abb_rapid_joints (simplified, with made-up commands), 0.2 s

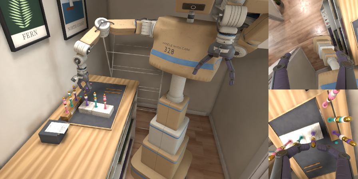R joints 97 45 -130 64 -60 19 -158, 435 -486 170, 0 0 -100, -1 -100 0, 17, tips 0 -17 130, 0 17 131. L joints 145 28 -113 107 -84 47 -109, 334 237 485, 0 0 -100, 0 -100 0, 126, tips 0 75 146, 0 -74 147. Torso joints 696. Base. Camera 1030 307 806, -70 -46 -54, -57 82 4
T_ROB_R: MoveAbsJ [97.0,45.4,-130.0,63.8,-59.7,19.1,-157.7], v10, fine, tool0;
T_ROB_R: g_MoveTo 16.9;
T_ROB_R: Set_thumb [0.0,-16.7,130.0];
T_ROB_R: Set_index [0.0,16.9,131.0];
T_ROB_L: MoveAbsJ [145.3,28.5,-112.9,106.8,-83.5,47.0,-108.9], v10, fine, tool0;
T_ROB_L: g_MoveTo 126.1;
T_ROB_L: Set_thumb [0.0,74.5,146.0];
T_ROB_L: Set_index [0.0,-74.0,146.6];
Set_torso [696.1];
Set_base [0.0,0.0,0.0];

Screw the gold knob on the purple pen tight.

T_ROB_R: MoveAbsJ [97.0,45.4,-129.9,63.7,-59.7,19.1,-157.6], v10, fine, tool0;
T_ROB_R: g_MoveTo 8.3;
T_ROB_R: Set_thumb [0.0,-12.8,130.0];
T_ROB_R: Set_index [0.0,11.8,131.0];
